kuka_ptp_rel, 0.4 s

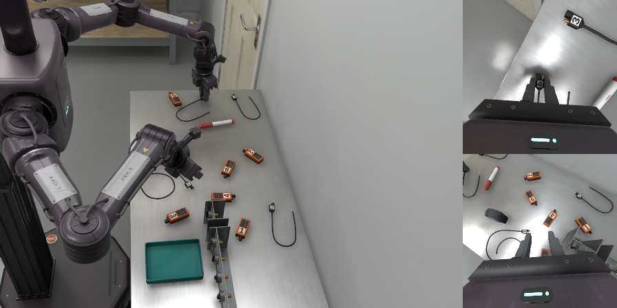R joints 79 64 -81 127 -59 -18 -70, 481 -129 171, 46 35 -82, 60 -80 -1, 34. L joints 78 47 -92 59 -73 -4 -51, 579 399 21, 6 3 -100, 46 -89 0, 17. Torso joints 770. Base. Camera 350 -1033 1182, 18 68 -71, 98 -15 10

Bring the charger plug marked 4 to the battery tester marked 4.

R: PTP_REL {A1 -0.45, A2 0.02, A3 -0.27, A4 -0.13, A5 0.57, A6 -0.39, A7 -0.47}
L: PTP_REL {A1 7.50, A2 4.19, A3 -1.09, A4 8.78, A5 -6.50, A6 1.08, A7 4.76}
L: GRIP(0.0)
SET_torso({t1 3.5})
